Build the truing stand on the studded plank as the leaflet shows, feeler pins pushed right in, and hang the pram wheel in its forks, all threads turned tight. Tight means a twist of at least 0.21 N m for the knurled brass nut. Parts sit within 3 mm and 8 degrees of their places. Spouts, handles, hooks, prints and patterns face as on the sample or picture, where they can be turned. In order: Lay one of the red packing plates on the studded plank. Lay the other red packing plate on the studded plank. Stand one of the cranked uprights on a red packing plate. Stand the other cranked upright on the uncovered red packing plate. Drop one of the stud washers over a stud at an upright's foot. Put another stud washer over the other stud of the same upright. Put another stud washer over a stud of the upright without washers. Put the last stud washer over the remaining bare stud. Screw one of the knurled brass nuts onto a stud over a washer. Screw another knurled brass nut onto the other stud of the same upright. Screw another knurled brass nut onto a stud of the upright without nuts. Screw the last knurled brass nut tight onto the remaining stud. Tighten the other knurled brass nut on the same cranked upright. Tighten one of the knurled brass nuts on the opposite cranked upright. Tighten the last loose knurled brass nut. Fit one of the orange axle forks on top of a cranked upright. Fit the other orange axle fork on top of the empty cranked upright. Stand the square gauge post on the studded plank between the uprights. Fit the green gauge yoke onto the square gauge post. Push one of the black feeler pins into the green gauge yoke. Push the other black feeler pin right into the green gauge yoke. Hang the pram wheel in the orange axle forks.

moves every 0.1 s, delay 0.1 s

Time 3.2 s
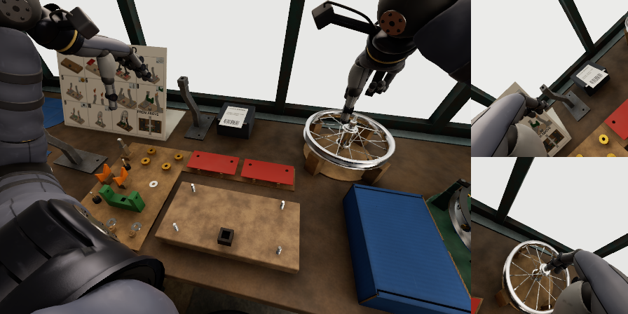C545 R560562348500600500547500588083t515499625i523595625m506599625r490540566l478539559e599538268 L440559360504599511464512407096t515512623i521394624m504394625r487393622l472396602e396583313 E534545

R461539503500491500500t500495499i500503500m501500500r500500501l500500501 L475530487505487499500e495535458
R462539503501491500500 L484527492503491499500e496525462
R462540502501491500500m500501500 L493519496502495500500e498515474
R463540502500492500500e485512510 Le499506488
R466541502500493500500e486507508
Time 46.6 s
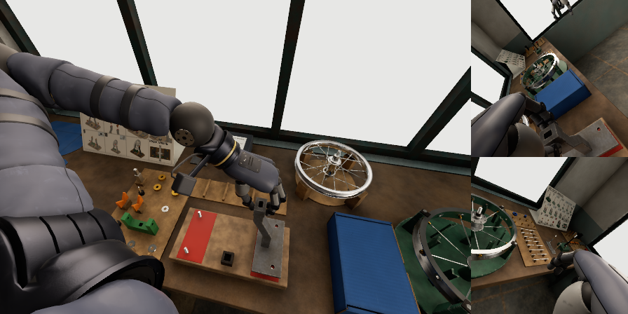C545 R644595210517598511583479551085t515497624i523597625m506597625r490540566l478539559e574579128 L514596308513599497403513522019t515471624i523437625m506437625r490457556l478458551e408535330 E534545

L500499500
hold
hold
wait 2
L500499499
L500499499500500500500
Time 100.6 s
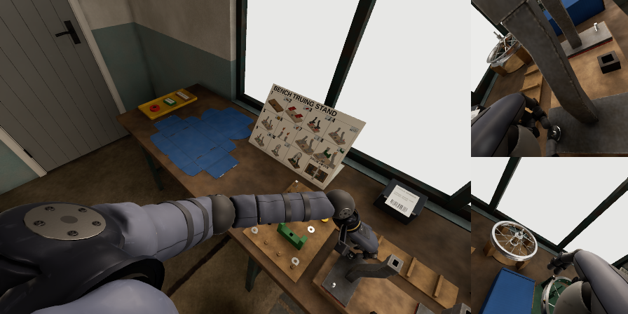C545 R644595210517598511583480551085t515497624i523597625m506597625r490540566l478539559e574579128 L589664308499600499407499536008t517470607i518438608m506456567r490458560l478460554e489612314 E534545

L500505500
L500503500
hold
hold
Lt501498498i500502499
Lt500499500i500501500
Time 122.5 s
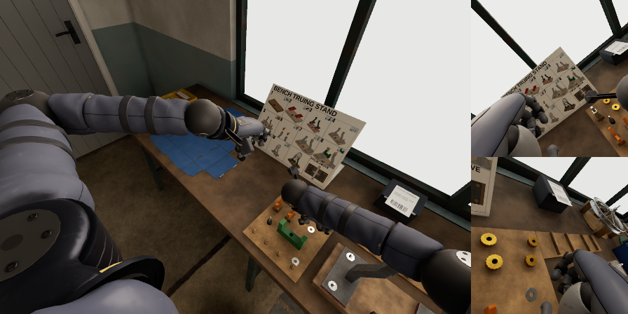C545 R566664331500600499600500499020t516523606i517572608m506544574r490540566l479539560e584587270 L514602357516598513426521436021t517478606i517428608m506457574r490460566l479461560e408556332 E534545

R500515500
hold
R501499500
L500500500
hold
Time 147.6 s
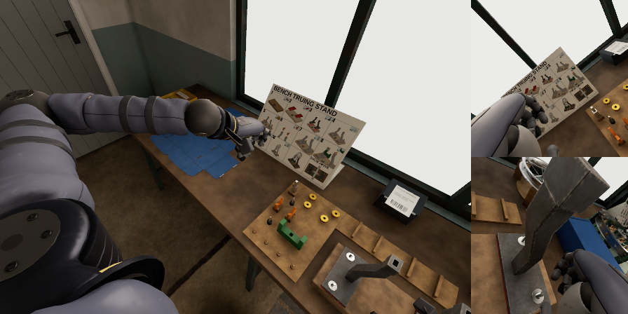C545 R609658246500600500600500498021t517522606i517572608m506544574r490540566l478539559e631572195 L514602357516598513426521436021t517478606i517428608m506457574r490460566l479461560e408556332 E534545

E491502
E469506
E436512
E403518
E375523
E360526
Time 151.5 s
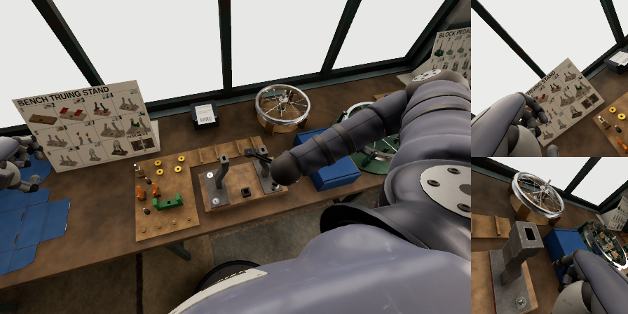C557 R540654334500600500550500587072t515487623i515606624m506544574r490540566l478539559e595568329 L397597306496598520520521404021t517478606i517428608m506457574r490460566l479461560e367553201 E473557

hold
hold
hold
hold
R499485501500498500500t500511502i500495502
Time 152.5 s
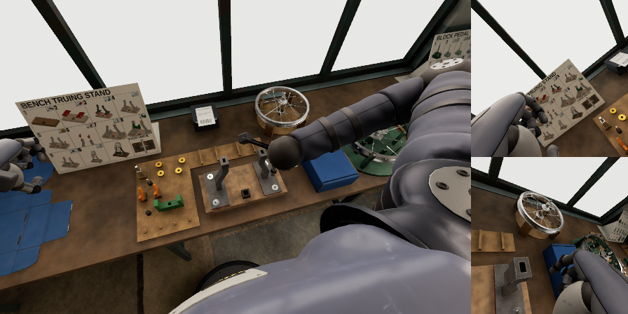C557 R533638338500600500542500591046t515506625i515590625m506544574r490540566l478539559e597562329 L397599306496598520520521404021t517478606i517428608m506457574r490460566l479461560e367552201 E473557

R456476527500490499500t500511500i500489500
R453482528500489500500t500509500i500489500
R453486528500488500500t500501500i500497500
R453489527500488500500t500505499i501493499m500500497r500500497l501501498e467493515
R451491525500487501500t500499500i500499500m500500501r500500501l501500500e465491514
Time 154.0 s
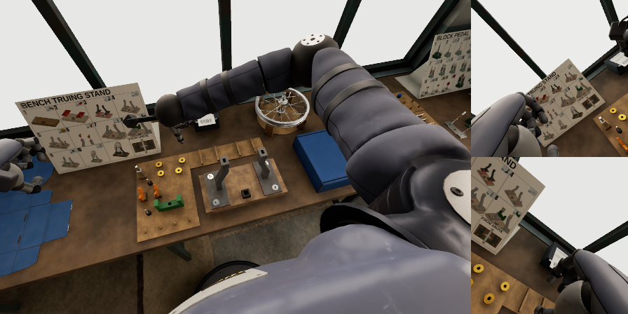C557 R454634359500600500474501597023t515520625i515573625m506543574r490540566l479539560e539559344 L397599306496598520520521404021t517478606i517428608m506457574r490460566l479461560e367552201 E473557

R473548494501489501500e474529489
R483553496500490501500e483530489
R492556498500490501500e489530489
R498558499500491501500e492531488
R501557499500492501500
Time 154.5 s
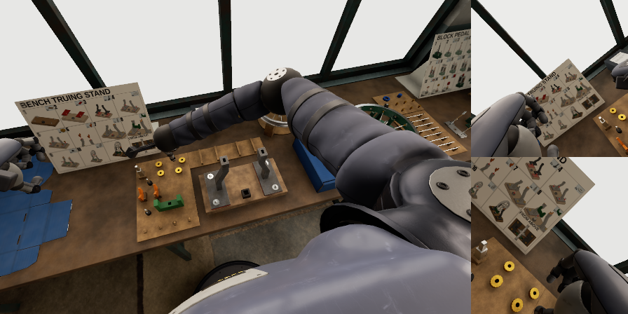C557 R442659357500600500456500590023t515520625i515573625m506543574r490540566l479539560e526573339 L397598306496598520520521404021t517478606i517428608m506457574r490460566l479461560e367552201 E473557

R502550499500495500500
R503539500500497500500
R502522500
hold
R501501499
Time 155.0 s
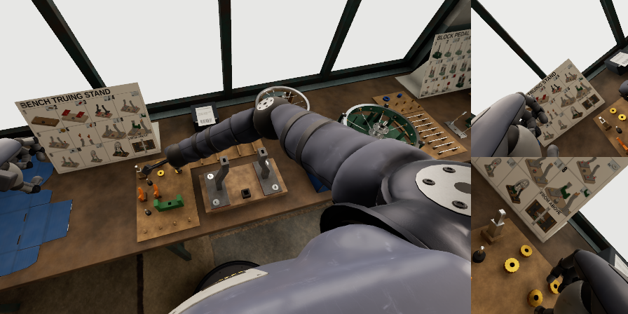C557 R443679357500600500449500586023t515520625i515573625m506543574r490540566l479539560e523586332 L397598306496598520520521404021t517478606i517428608m506457574r490460566l479461560e367552201 E473557

hold
hold
hold
R500511499
R500520498e492510491
R500520498
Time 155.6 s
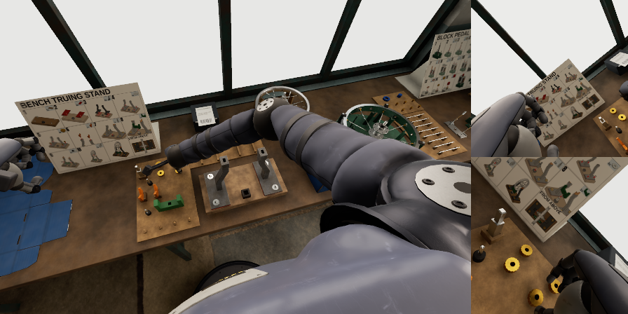C557 R443680357500600500449500586023t515520625i515573625m506543574r490540566l479539560e523587331 L397598306496598520520521404021t517478606i517428608m506457574r490460566l479461560e367552201 E473557

R500513500
R501507500
R501502501501501500500
hold
R500500499500500500500
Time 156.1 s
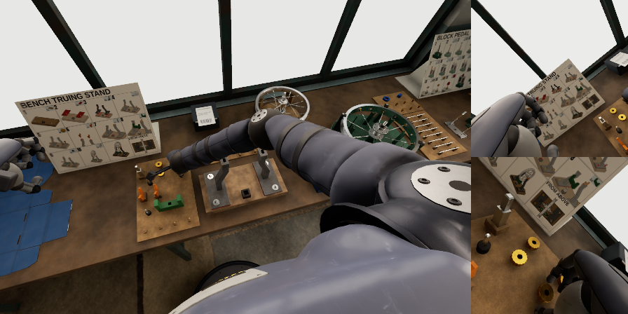C557 R443687357500600500450500586023t515520625i515573625m506543574r490540566l479539560e520591328 L397598306496598520520521404021t517478606i517428608m506457574r490460566l479461560e367552201 E473557

Rt500506500i500496500
R500499500t500507500
Rt500507500i500495500
Rt500506500i500495500
Rt500505500i500495500
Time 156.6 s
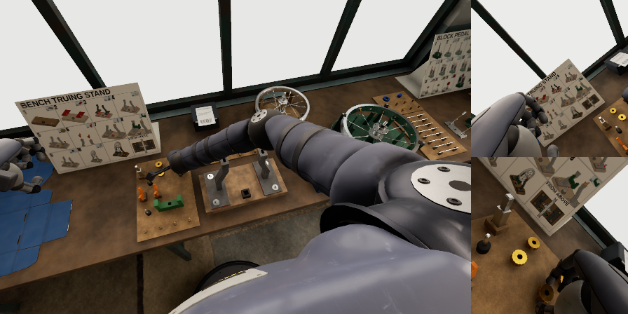C557 R443687357500600500450500586015t515527625i515570625m506543574r490540566l479539560e520591328 L397598306496598520520521404021t517478606i517428608m506457574r490460566l479461560e367552201 E473557

Rt500505500i500495500
Rt500503499i500497499
Rt500507497i501493498m500500498r500500498l500501498
Rt501512496i502489497m500500497r500500497l501500497
Rm500500497r500500497l501500497
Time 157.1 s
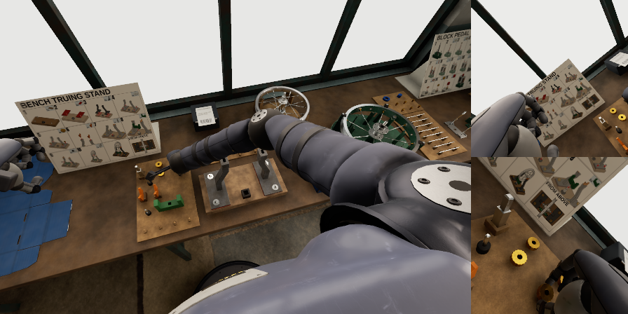C557 R443687357500600500450500586011t515529625i515567625m506543574r490540566l479539559e520591328 L397598306496598520520521404021t517478606i517428608m506457574r490460566l479461560e367552201 E473557

Ri501489497m500500497r500500497l501500497
Rm500500497r500500497
Rm500500497r500500497l500500498
R500500500m500500497r500500497l500500498
hold
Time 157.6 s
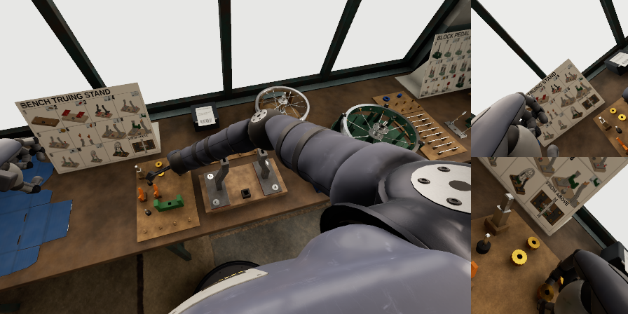C557 R443687357500600500450500586010t515530624i515566625m507543568r490540560l479539555e520591328 L397598306496598520520521404021t517478606i517428608m506457574r490460566l479461560e367552201 E473557

R501498500m500500497r500501497l500501498
R502486501
R506472503500499500500m500500497l500501498
R518464510500498500500e527474523
R531463516500497500500m500501498r500501499l500501499e537470525
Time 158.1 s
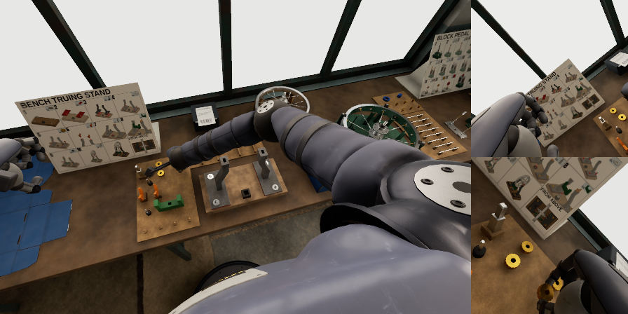C557 R445679357500600500449500586010t515530624i515566625m507544564r490541557l478541552e524587331 L397599306496598520520521404021t517478606i517428608m506457574r490460566l479461560e367552201 E473557

R541468522500496500500e544470523
R546475523499496500500e546473518
R549482524499496500500m500501500r499502499e547477512
R550485522500495500500e548480507
R553488518500495500500e549481503
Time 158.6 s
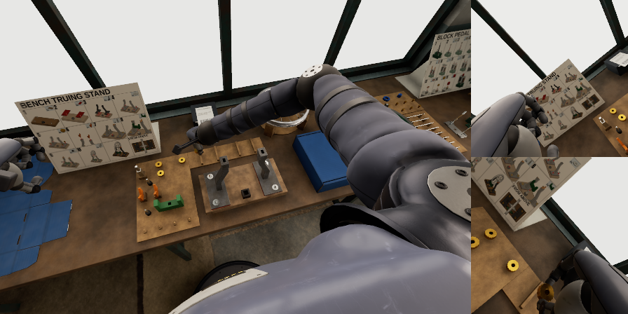C557 R467665369500600500443500582010t515530624i515566625m507545563r490543556l478541551e546573342 L397598306496598520520521404021t517478606i517428608m506457574r490460566l479461560e367552200 E473557

R555489512500495500500e548481500
R556491506500495500500
R556493499499495499500
R556496492499495499500
R555497488500496500500
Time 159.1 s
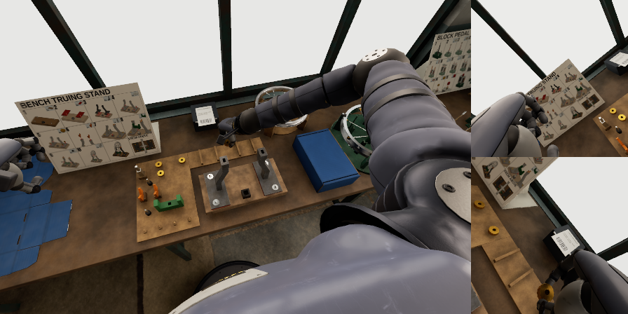C557 R497660372500600500436500577011t515530624i515566625m507545563r490543556l478541551e572564340 L397598306496598520520521404021t517478606i517428608m506457574r490460566l479461560e367552200 E473557

R555500483500496500500
R554503481500496500500
R552508480500496500500e539496475
R548514482499497500500e532497477
R533522488499498500500
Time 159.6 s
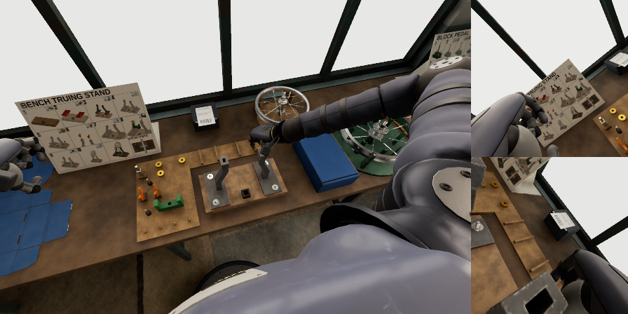C557 R525662363500600501430499572011t515530624i515566625m507545563r490543556l478541551e598561328 L397598306496598520520521404021t517478606i517428608m506457574r490460566l479461560e367552201 E473557

R518527493
R506519498
R501507500
hold
hold
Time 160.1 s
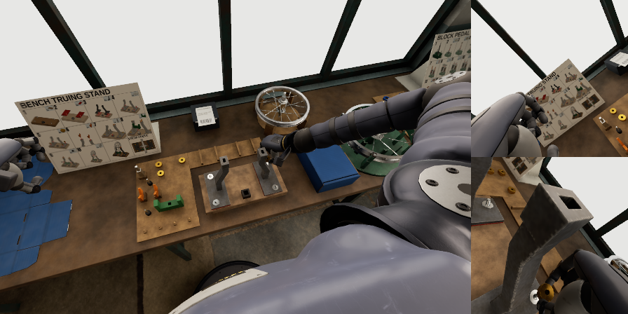C557 R532671360500600500429500571011t515530624i515566625m507545563r490543556l478541551e602565324 L397598306496598520520521404021t517478606i517428608m506457574r490460566l479461560e367552200 E473557

hold
hold
R499501500
R499503500
R499505500
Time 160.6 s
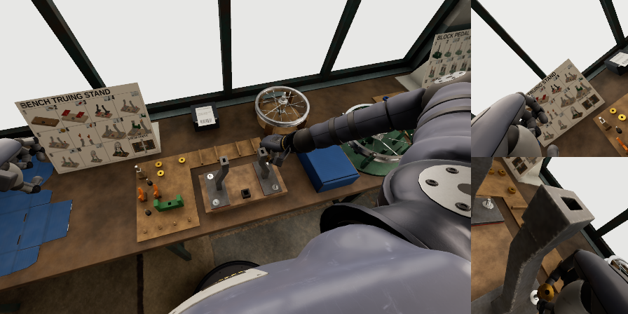C557 R532671360500600500429500571011t515530624i515566625m507545563r490543556l478541551e602565324 L397598306496598520520521404021t517478606i517428608m506457574r490460566l479461560e367552201 E473557

R500505500
R500504500
R500504500
R500505500
R500505500
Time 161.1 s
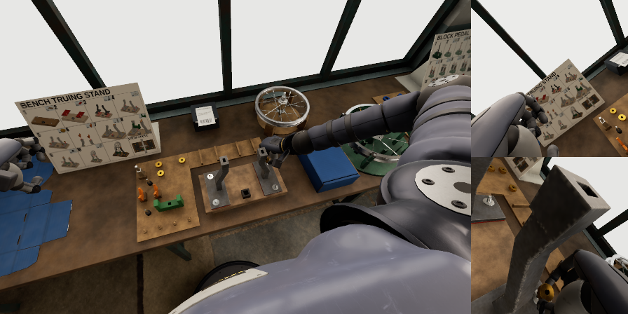C557 R532673361500600500429500571011t515530624i515566625m507545563r490543556l478541551e601567324 L397598306496598520520521404021t517478606i517428608m506457574r490460566l479461560e367552201 E473557

R500505500
R500505499
hold
R500501499
hold
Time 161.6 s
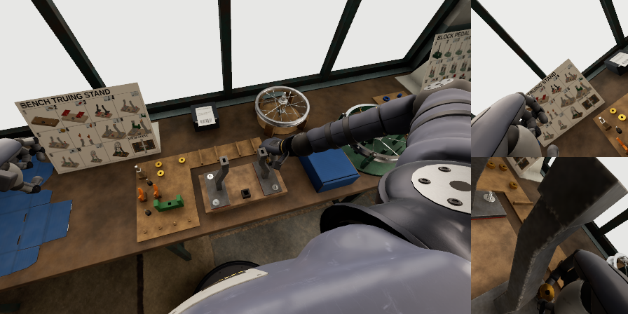C557 R532676361500600500429500571010t515530624i515566625m507545563r490543556l478541551e600569324 L397598306496598520520521404021t517478606i517428608m506457574r490460566l479461560e367552200 E473557

hold
Rt500507498i501492498
Rt500502500i500498500
Rt500499500i500501500
Rt500498500i500502500
Rt500497500i500503500
Rt500495500i500504500
Rt500493500i500505500m500499505r500499502l501498503
Rt501494500i501502500m500499506r500498506l501498505
Rm500500506r500499504l500499504
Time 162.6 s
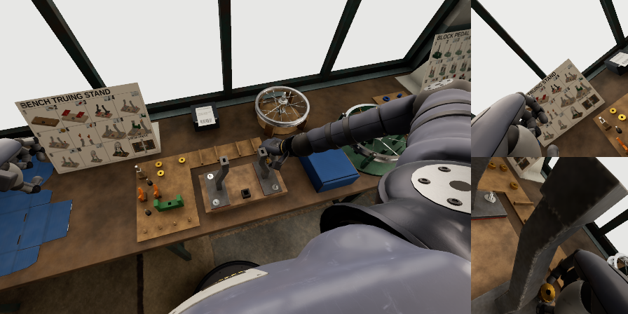C557 R532676360500600500429500571019t514524624i515573625m507545564r490543556l478541552e600569324 L397598306496598520520521404021t517478606i517428608m506457574r490460566l479461560e367552201 E473557

Rm500500506r500499506l500500502
Rt500499500m500499505r500499505l500500502
Rr500498503
Ri499500500r500500502
Rl501500502
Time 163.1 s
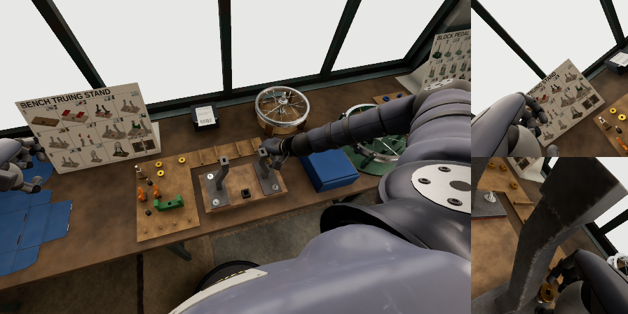C557 R532676361500600500429500571023t515521624i515573626m507543573r490540565l478539557e600569324 L397598306496598520520521404021t517478606i517428608m506457574r490460566l479461560e367552201 E473557

Rm500500501
hold
Rl500500501
hold
R503500497
R508499495
R513499499
R516500503
R518501500
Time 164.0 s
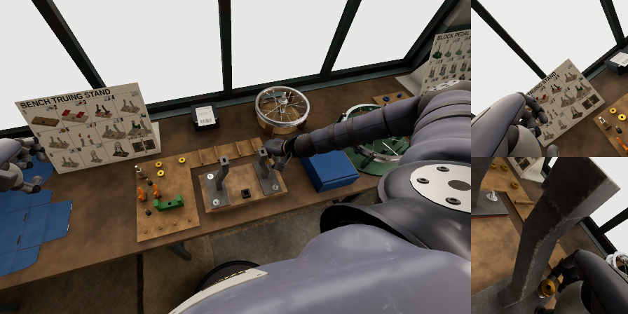C557 R534675360500600500429500571025t515521624i515577626m507543574r490541566l478539559e602568323 L397598306496598520520521404021t517478606i517428608m506457574r490460566l479461560e367552201 E473557

R516501493i501494499
R511501486i501493499
R504500483i502492499
R496500481500499500500
R488500483i502495500
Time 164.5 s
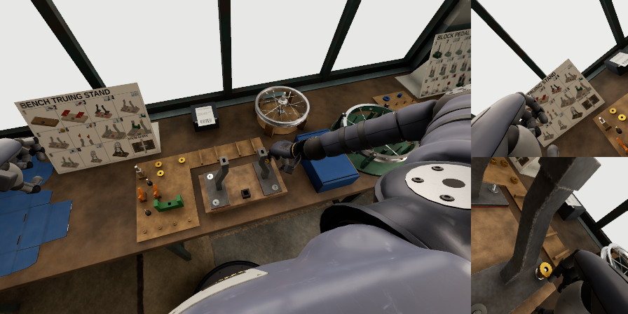C557 R541676356500600500430500571023t515520624i514574625m507543574r490541566l478539559e607568318 L397598306496598520520521404021t517478606i517428608m506457574r490460566l479461560e366552200 E473557

R483501490
R483501499i500502500
R485500506i499504500e489502510
R490500511e489499511
R496499516i499505501
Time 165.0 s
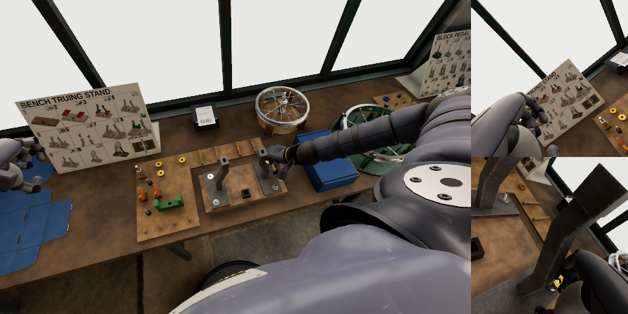C557 R534676353500600500429500570021t515520624i516569625m507543574r490541566l478539559e605570321 L397598306496598520520521404021t517478606i517428608m506457574r490460566l479461560e367552201 E473557

R503500518i499506501
R511500516i498506501
R517501512
R519501504
R518501496i499497500
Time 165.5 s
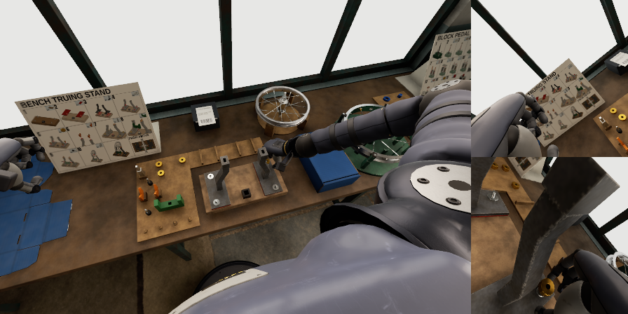C557 R536675360500600500429500570025t515520624i514578626m507543574r490541566l478539559e603568322 L397598306496598520520521404021t517478606i517428608m506457574r490460566l479461560e367552200 E473557

R513500489i500496500
R506500484i501495499
R498500483i502494499
R490500483i502494499
R484500487i501497500
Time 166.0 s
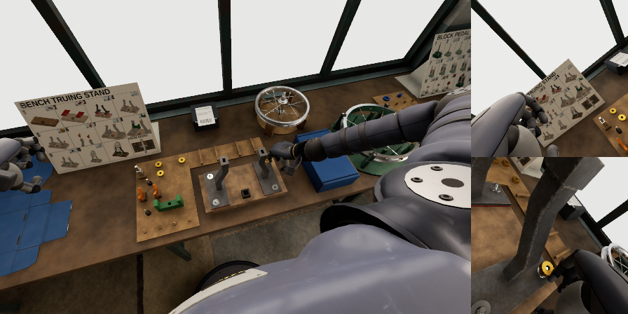C557 R541676355500600501430500571023t515520624i514574625m507543574r490541566l478539559e607568318 L397598306496598520520521404021t517478606i517428608m506457574r490460566l479461560e367552200 E473557

R481500494i501501501
R482500502i500503501
R486500509i500504501
R493500515i500505500
R499500518
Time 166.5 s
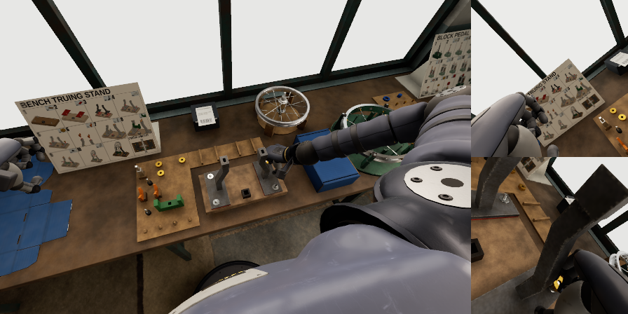C557 R533676353500600500429500571020t515520624i516568625m507543574r490541566l478539559e604570321 L397598306496598520520521404021t517478606i517428608m506457574r490460566l479461560e367552201 E473557

R507500517i499506500
R514500515i498504500
R519501508i498501500
R519501500i498498500
R515500491i499496500
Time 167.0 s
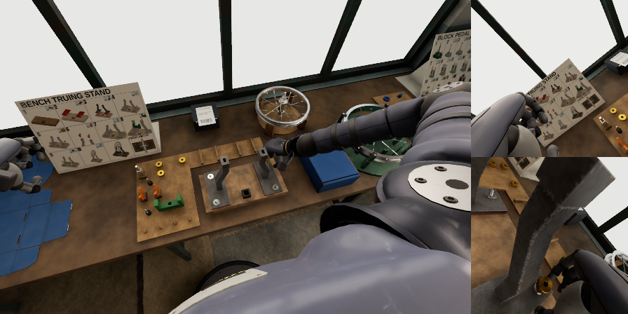C557 R537676360500600500429500570025t515520624i515578625m507543574r490541566l478539559e604569321 L397598306496598520520521404021t517478606i517428608m506457574r490460566l479461560e367552200 E473557

R509500486i500494500
R501500484i501494500
R494500482i502493500
R486500484i502495500e496502503
R481500491
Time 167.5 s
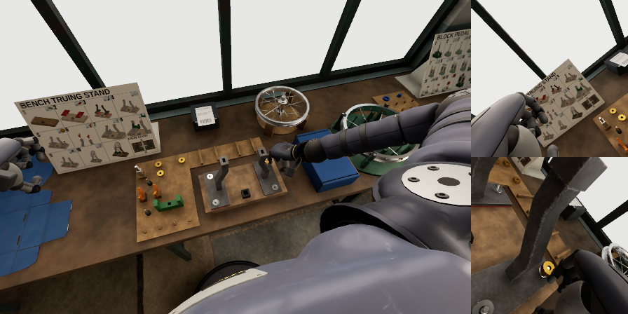C557 R540676354500600501430500571022t515520624i514571625m507543574r490541566l478539559e607568317 L397598306496598520520521404021t517478606i517428608m506457574r490460566l479461560e366552200 E473557

R481500500
R485500507i500503500
R491500513
R497500516i499504500
R505500517
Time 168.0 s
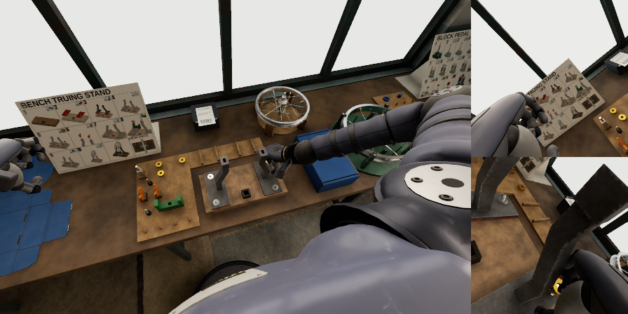C557 R533676354500600500429500570021t515520624i516569625m507543574r490541566l478539559e603570321 L397599306496598520520521404021t517478606i517428608m506457574r490460566l479461560e367552201 E473557

R512500516i498505500
R518501510
R520501503
R517500494i500496500
R512500488i500495500
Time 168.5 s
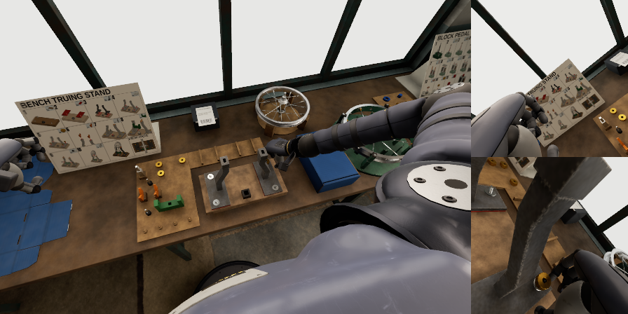C557 R538676360500600500429500570025t515520624i514578625m507543574r490541566l478539559e604569321 L397599306496598520520521404021t517478606i517428608m506457574r490460566l479461560e367552200 E473557

R503500484i501495500
R497500482i501494500
R489500483i502494500
R483500488
R481501496
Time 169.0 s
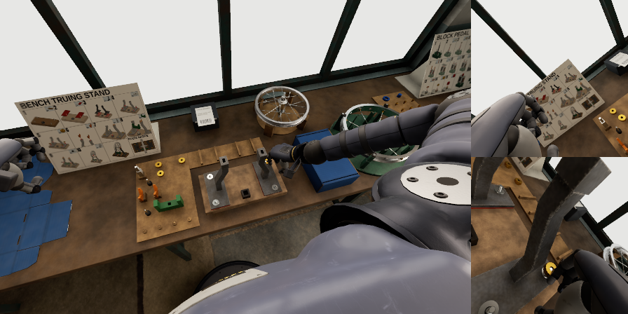C557 R539676353500600501430500571021t515520624i514570625m507543574r490541566l478539559e607569318 L397598306496598520520521404021t517478606i517428608m506457574r490460566l479461560e366552201 E473557

R483501504i500503500
R488500511i500504500
R494500515
R502500517i499504500
R509500516i498505500
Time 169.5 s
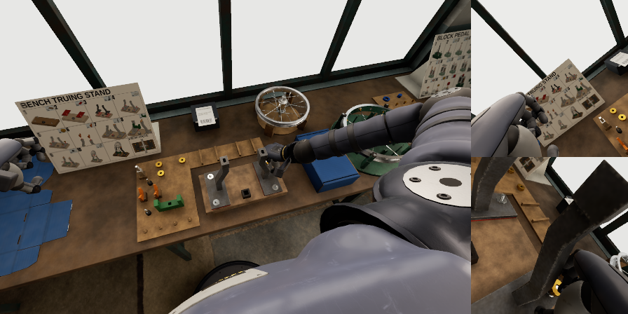C557 R532676355500600500429500570021t515520624i516570625m507543574r490541566l478539559e603571321 L397599306496598520520521404021t517478606i517428608m506457574r490460566l479461560e367552201 E473557

R516500513i498503500
R519501506
R518500497i499497500
R514500490i500496500e509495493
R507500485i501495500
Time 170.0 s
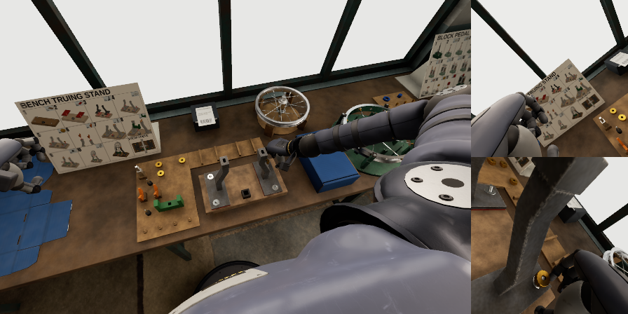C557 R539676360500600500429500570025t515520624i514577625m507543574r490541566l478539559e605569320 L397599306496598520520521404021t517478606i517428608m506457574r490460566l479461560e367552200 E473557

R500500483
R492500482i502494500
R485500484i502496500
R481500493
R481501501
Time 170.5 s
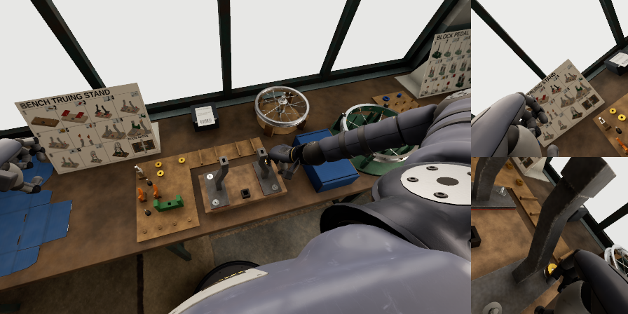C557 R538676353500600501429500571021t515520624i515569625m507543574r490541566l478539559e607569318 L397598306496598520520521404021t517478606i517428608m506457574r490460566l479461560e366552201 E473557

R486500509i500503500
R492500514
R499500516i499503500
R503500517i498505501
R502499516i498505501
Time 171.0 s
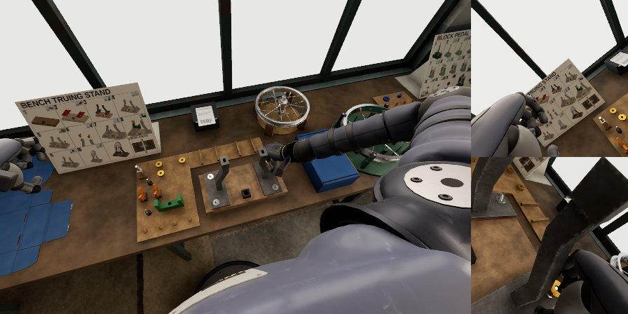C557 R532676356500600500429500570021t515520624i517570625m507543574r490541566l478539559e603571322 L397599306496598520520521404021t517478606i517428608m506457574r490460566l479461560e367552201 E473557

R498499512i498501500
Ri500499500
R498499501
Ri501498500
hold
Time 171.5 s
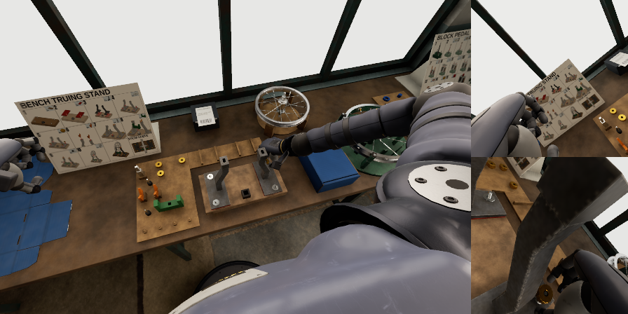C557 R532676361500600500429500571024t515520624i515574626m507543574r490541566l478539559e601570323 L397599306496598520520521404021t517478606i517428608m506457574r490460566l479461560e367552200 E473557

R501500499
R504501496
R508501494
R512500497
R515500501
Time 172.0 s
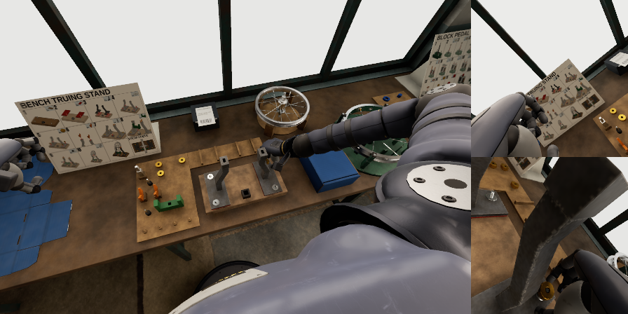C557 R533676360500600500429500570023t515520624i515574626m507543574r490541566l478539559e602570322 L397599306496598520520521404021t517478606i517428608m506457574r490460566l479461560e367552200 E473557

R516501500
R516501495i500494499
R513501489i500493499
R507501484i501491499
R499500482499500500500i501492499
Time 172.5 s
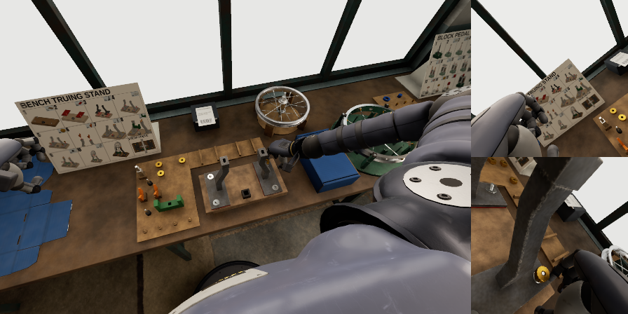C557 R540676358500600501429500571025t515520624i514577626m507543574r490541566l478539559e606569318 L397599306496598520520520404021t517478606i517428608m506457574r490460566l479461560e367552200 E473557

R491500482i502493499
R486500487
R484501494i500501500
R485501501i499504501e490503509
R487500507
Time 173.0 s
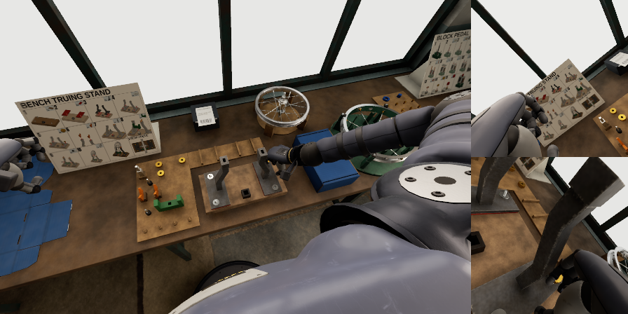C557 R537676352500600500429500571021t515520624i516569624m507543574r490541566l478539559e607570318 L397599306496598520520521404021t517478606i517428608m506457574r490460566l479461560e367552201 E473557

R492499512
R497500515i500504500
R503500516i500503500
R510500516i499504500
R516500512i498503500
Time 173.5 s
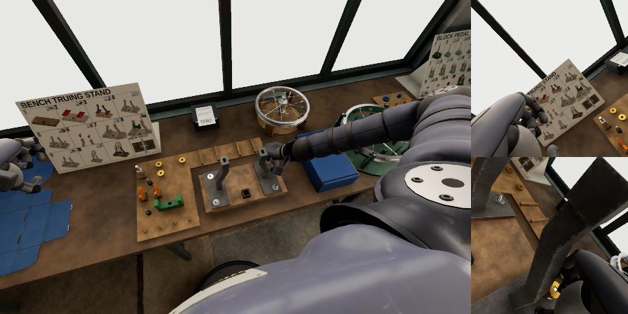C557 R532676357500600500429500570023t515520624i516573625m507543574r490541566l478539559e603571322 L397599306496598520520521404021t517478606i517428608m506457574r490460566l479461560e367552201 E473557

R519501505i498499500
R517501497
R513500491i500496500
R508500486i501494500
R501500484i502494500
